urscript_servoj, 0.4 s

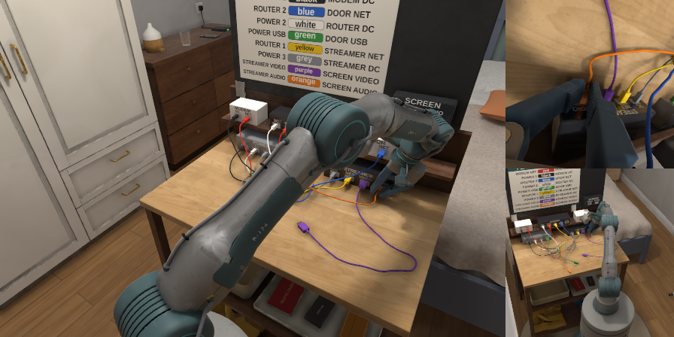R joints 30 51 64 24 70 -30, 671 -259 31, 14 36 -92, 13 91 38, 10. Torso joints 22. Base. Camera -169 -275 645, 74 37 -56, 41 -91 -5
servoj([0.5221, 0.8816, 1.1189, 0.4217, 1.2303, -0.5217])
rq_move(228)
set_torso([0.022])
set_base([0.000, 0.000, 0.0000])

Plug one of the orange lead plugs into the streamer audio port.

servoj([0.5224, 0.8812, 1.1200, 0.4218, 1.2315, -0.5215])
rq_move(185)
set_base([0.000, 0.000, -0.0001])
